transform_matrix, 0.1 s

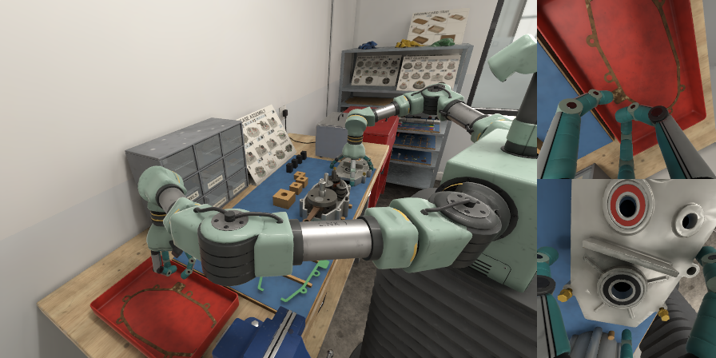R 544 -213 37, 1 -2 -100, -99 -14 0, 142, tips 0 -99 136, 86 49 135, -85 49 136. L 482 599 63, -11 17 -98, -45 87 20, 29, tips 0 -8 130, 26 -15 146, -26 -15 146. Base. Camera -47 655 567, 72 -51 -47, -60 -80 -6
right matrix: 0.139 -0.990 0.005 0.544 -0.990 -0.139 -0.019 -0.213 0.019 -0.003 -1.000 0.037; gripper: 0.142; thumb: 0.000 -0.099 0.136; index: 0.086 0.049 0.135; middle: -0.085 0.049 0.136
left matrix: -0.884 -0.454 -0.106 0.482 -0.466 0.867 0.174 0.599 0.013 0.203 -0.979 0.063; gripper: 0.029; thumb: 0.000 -0.008 0.130; index: 0.026 -0.015 0.146; middle: -0.026 -0.015 0.146
base: 0.000 0.000 0.000

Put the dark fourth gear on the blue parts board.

right matrix: 0.138 -0.990 0.005 0.544 -0.990 -0.139 -0.017 -0.213 0.017 -0.003 -1.000 0.037
left matrix: -0.884 -0.454 -0.107 0.482 -0.466 0.867 0.174 0.599 0.014 0.204 -0.979 0.088; thumb: 0.000 -0.007 0.130; middle: -0.025 -0.015 0.146
